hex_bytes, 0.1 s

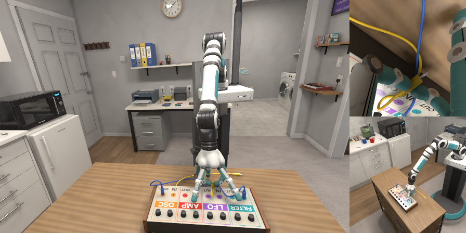R 107 460 496, 1 97 -24, 93 -9 -35, 77, tips 0 -7 128, 95 -31 143, 4 13 131, -70 96 129, -112 -36 129. Base. Camera 505, -2 33 95, 100 7 0

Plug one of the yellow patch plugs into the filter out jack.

8027FE8188008008009C2800800800800800800800800800800800800800800800800800800
